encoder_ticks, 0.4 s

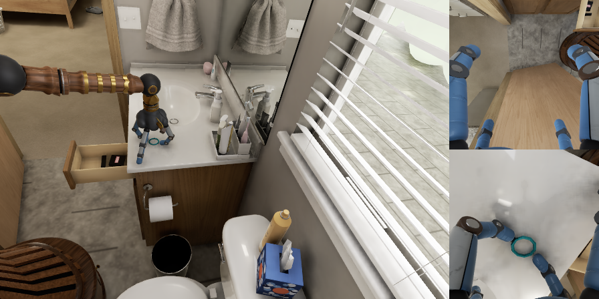R joints -53 48 93 78 131 79 41, 682 -168 138, 0 0 -100, -34 94 0, 53, tips 0 -36 166, 146 0 157, 0 36 166, -146 0 157. L joints -9 102 80 76 -100 -103 21, 703 576 739, 0 0 -100, 0 -100 0, 195, tips 0 110 179, 110 0 179, 0 -110 179, -110 0 179. Torso joints 528. Camera 63 -784 909, 68 30 -67, 51 -85 13
1441,2599,3111,2933,3535,2946,2509,53,0,-36,166,146,0,157,0,36,166,-146,0,157,1946,3214,2956,2914,913,879,2283,195,0,110,179,110,0,179,0,-110,179,-110,0,179,528

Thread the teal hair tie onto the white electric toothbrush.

1443,2598,3112,2928,3536,2943,2510,47,0,-32,163,146,0,158,0,32,163,-146,0,158,1946,3214,2956,2913,913,879,2285,195,0,110,179,110,0,179,0,-110,179,-110,0,179,527
